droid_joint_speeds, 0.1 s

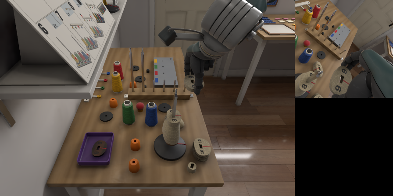R joints 120 63 -118 126 -104 111 -47, 422 -304 298, -5 -3 -100, 21 -98 2, 63, tips 15 8 125, 23 86 125, 6 86 125, -10 42 59, -22 40 53. Torso joints 736. Base. Camera 475 139 591, 13 -76 -63, -99 -16 -1

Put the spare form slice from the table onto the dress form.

[0.03, -0.30, -0.13, -0.39, 0.08, -0.19, -0.04, 0.50, 0.000, 0.000, 0.000, 0.000, 0.000, 0.000, 0.000, 0.000, 0.000, 0.000, 0.000, 0.000, 0.000, 0.000, 0.000, -0.013, 0.000, 0.000, 0.00]
